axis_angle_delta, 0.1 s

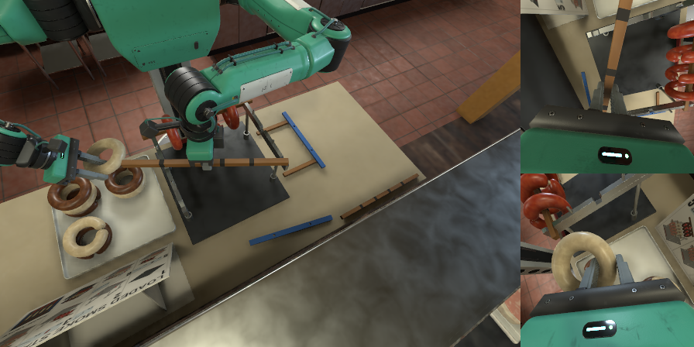R 406 -313 226, 10 59 -80, 95 -28 -9, 32. L 569 -59 341, 1 0 -100, -91 41 -1, 13. Base. Camera 885 -121 864, -39 27 -88, 45 89 7

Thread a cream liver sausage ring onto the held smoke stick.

right position: 2.1 0.5 5.6; rotation: 0.97 -0.18 -0.15 13.3; gripper: 0.0
left position: 0.0 0.0 0.0; gripper: 0.0
base: 0.0 0.0 0.0
